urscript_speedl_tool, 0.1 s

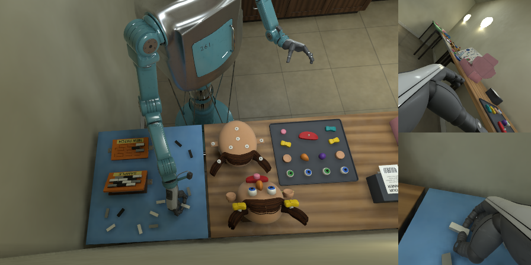R -132 1118 115, 40 91 -15, -35 0 -93, 2, tips 18 33 106, 19 58 108, 6 43 74. L 446 1035 808, 0 0 -100, -100 -2 0, 96, tips 15 12 123, 21 -106 124, 4 -106 125. Base. Camera 1114, -5 92 38, 100 6 0

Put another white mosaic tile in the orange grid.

speedl(in_tool([0.000, 0.000, 0.000, 0.00, 0.00, 0.00]), a=5) # right
rq_move(255) # right
set_thumb([0.000, 0.027, -0.020]) # right
set_index([0.000, -0.033, -0.019]) # right
set_middle([0.000, 0.000, -0.020]) # right
speedl(in_tool([0.000, 0.000, 0.000, 0.00, 0.00, 0.00]), a=5) # left
rq_move(0) # left
set_thumb([0.000, 0.000, 0.000]) # left
set_index([0.000, 0.000, 0.000]) # left
set_middle([0.000, 0.000, 0.000]) # left
set_base([0.000, 0.000, 0.00])
